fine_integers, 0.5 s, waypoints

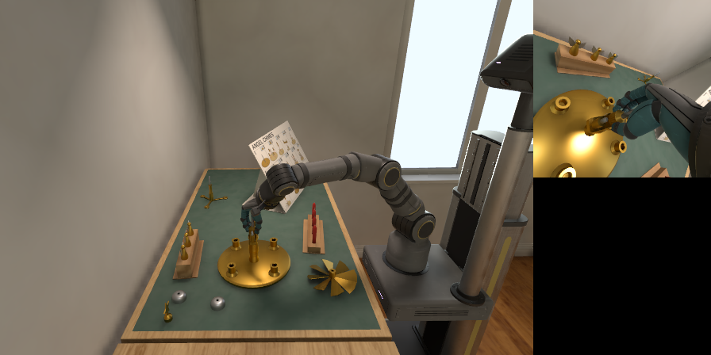R 578 113 925, 0 0 -100, 65 -76 0, 15, tips 8 26 103, 22 51 104, 5 56 105. Base. Camera 533 860 1414, 0 -92 -40, -100 0 -1
57812,11333,92526,29429,10875,32,1468,810,2578,10349,2183,5058,10447,526,5554,10458,0,0,0

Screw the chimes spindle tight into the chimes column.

57775,11209,92670,29520,10689,-8,2027,766,2259,10384,2239,5400,10473,517,5769,10476,8,12,-2
